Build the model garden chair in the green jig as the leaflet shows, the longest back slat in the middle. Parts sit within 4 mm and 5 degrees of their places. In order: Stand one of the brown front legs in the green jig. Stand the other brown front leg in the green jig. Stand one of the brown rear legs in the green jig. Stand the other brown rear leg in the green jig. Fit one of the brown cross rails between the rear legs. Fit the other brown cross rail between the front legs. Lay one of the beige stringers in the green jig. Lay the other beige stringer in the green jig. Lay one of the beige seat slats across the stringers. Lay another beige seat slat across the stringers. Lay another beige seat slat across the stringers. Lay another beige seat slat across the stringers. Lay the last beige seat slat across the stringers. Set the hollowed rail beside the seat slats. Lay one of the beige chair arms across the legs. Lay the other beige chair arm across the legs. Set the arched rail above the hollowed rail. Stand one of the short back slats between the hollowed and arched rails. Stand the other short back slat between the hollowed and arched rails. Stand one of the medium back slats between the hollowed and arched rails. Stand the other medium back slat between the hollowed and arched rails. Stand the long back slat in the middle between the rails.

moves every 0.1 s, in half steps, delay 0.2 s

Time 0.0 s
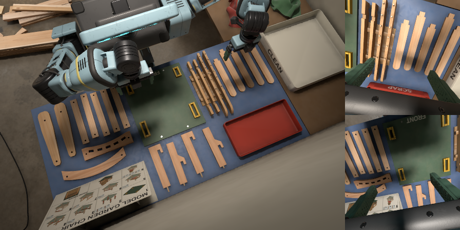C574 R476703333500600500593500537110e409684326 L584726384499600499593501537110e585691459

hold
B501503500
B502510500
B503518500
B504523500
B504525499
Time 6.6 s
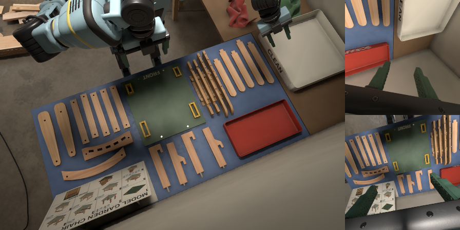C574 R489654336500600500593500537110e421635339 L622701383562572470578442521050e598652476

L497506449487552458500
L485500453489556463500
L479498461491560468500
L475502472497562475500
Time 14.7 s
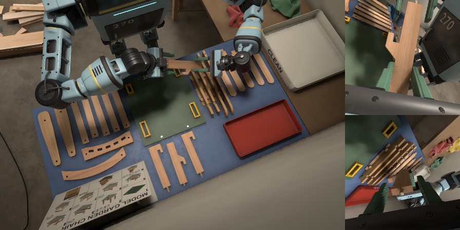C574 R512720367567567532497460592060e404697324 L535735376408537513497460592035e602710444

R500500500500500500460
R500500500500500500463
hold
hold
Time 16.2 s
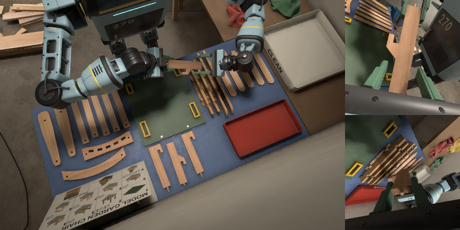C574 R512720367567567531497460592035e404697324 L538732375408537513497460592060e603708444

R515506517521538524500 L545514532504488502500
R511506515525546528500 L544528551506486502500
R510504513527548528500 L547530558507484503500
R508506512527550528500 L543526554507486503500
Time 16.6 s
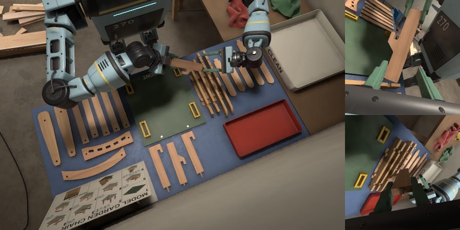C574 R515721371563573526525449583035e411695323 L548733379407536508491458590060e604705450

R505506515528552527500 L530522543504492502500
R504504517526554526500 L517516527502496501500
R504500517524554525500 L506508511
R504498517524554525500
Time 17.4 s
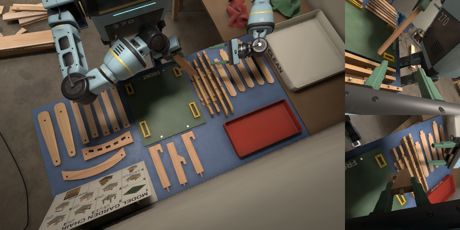C574 R517722377547587513587452511035e430689326 L556739390406534500484454587060e605699464

R504496517519558521500
R506498518519558521500
R505500519518558520500
R506502518516558519500
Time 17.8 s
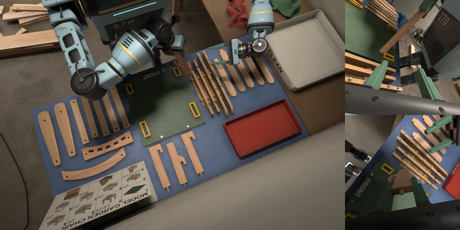C574 R518721381537593509588468465035e438686329 L556739390406534501484454587060e605699464

R504506517516560519500
R505512515514560519500
R504516512512558518500
R501520509510548517500
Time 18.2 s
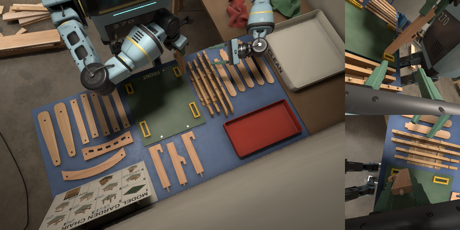C574 R520722385526596507566487426035e447684333 L556739390406534501484454587060e605699464

R500524506506536511500
R498520504504524506500
R499510502
hold
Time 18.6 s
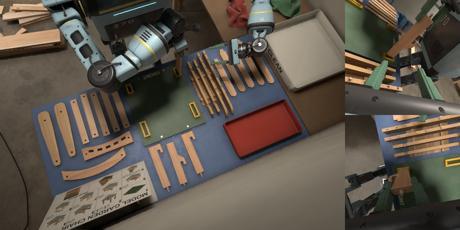C574 R520727387517598506539498408035e452685336 L556739390406534501484454587060e605699464

hold
hold
R498510499501500503500
R496518498
R499520497
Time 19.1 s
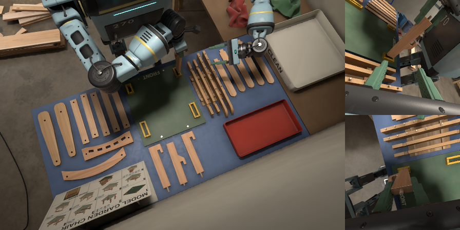C574 R520728387517598506537499407035e452686336 L556739390406534501484454587060e605699464

R501518498
R500510500
hold
hold
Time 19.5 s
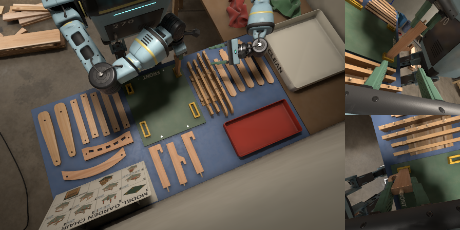C574 R519732386516599506537500407035e451688336 L556739390406534501484454587060e605699464

R500506500
R500510500
R500512500
R500512500
hold
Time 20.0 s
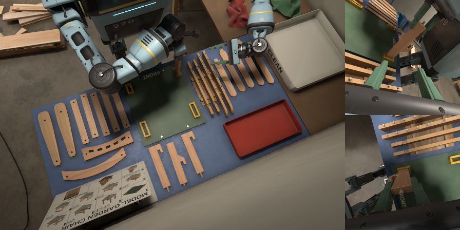C574 R519733386516599506537500407035e451689336 L556739390406534501484454587060e605699464

R500502500499500502526
hold
hold
hold
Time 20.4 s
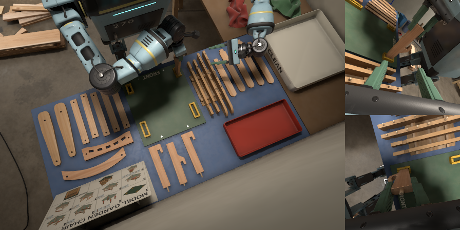C574 R519735386516599506537500407035e451690336 L556739390406534501484454587060e605699464

hold
hold
hold
R496478498
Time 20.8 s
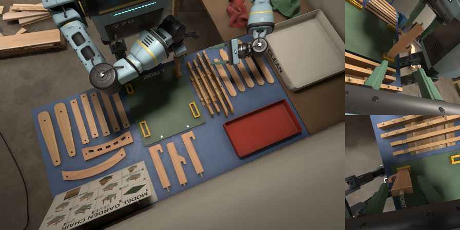C574 R519735386515599506537500407061e451690336 L556739390406534501484454587060e605699464

R493458497
R490448494
R488450487500502500500
R486472466498506499500
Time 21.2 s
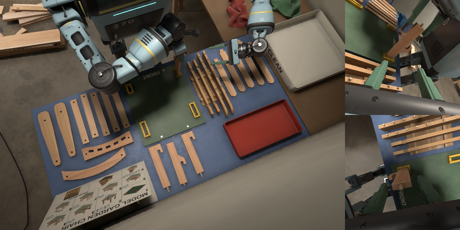C574 R519730386515599506537500407061e451687335 L556739390406534501484454587060e605699464

R486502440496514498500
R488530419495528496500
R490548407492542494488
R493554400488552493500
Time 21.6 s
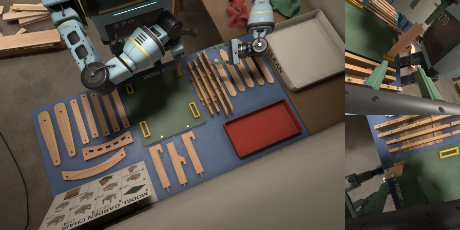C574 R516724379516599504532498405061e446684332 L556739390406534500484454587060e605699464

R496556399489554491500
R498554395489556489500
R501552392488556487500
R505546392489554485500
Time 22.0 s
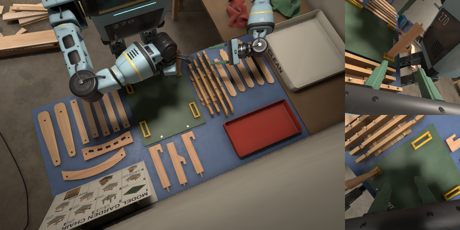C574 R514736357520597490496490401049e435689328 L556739390406534500484454587060e605699464

R505544392489554485500
R506540390490554483500
R504540389491554481500
R503538389491552481500
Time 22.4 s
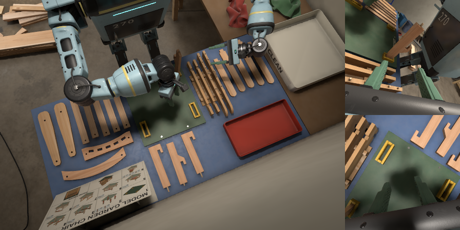C574 R514746333522594473454485412049e428695326 L556739390406534500484454587060e605699464

R502538390491552479500
R500538390490552477500
R499540392489548478500e507524509
R499542396492538482500
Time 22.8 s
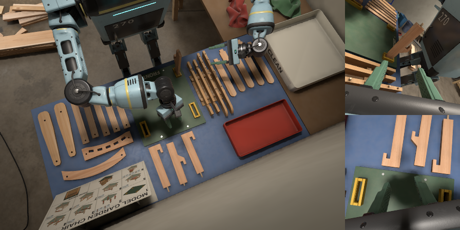C574 R514754312521589459425488435049e426702327 L556739390406534501484454587060e605699464

R500542405493526486500
R499542428495514491500
R500534457
R502518479
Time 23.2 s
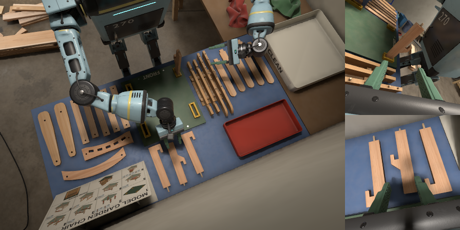C574 R513765285518582446406498465049e428708329 L556739390406534501484454587060e605699464

hold
R502500501500500500500
hold
R499502502
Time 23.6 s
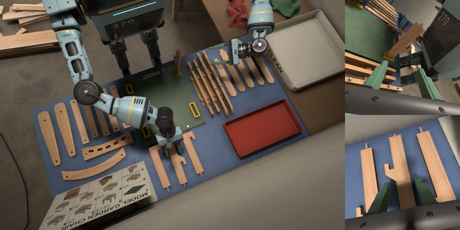C574 R513769279519582445406499467049e430710331 L556739390406534501484454587060e605699464

R499514502
R499526502
R501530503
R501528503
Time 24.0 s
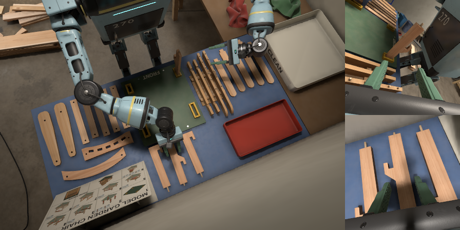C574 R513771280518582445406499467049e430710331 L556739390406534501484454587060e605699464

R499526502
R498522499
R500512500
R500504500500500500460
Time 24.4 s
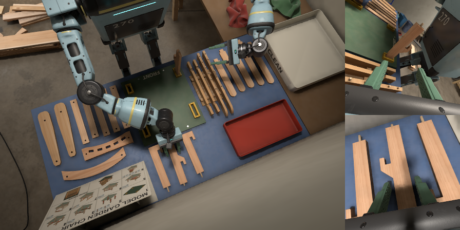C574 R513778280518582445406499467049e431713333 L556739390406534501484454587060e605699464

R500500500500500500460
R500500500500500500460
R500500500500500500490
R500496500500500500490
